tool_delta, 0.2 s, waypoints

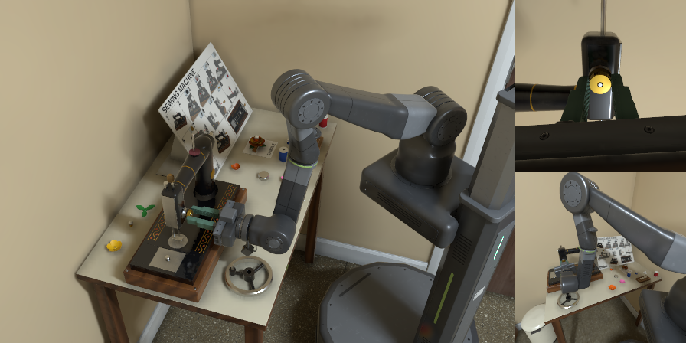R -162 1045 999, -95 0 30, -30 10 -95, 24. Base. Camera 1231, 0 67 74, 100 0 0

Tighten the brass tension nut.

R500500498500500499510 B500500500
